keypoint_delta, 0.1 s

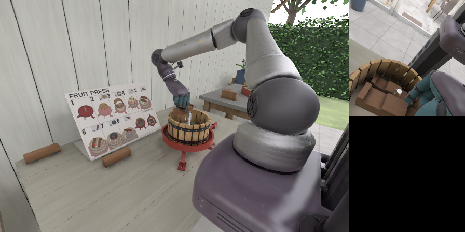R 47 261 682, 7 99 9, 71 2 -70, 11, tips 15 29 124, 15 65 125, 7 45 63, -10 42 56, -22 41 51. Base. Camera 1233, 2 41 91, 100 -6 0

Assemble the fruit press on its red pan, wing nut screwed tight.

R500542499507499493492499509t504537483i508464482m500500500r500500500l500500500 B500500500
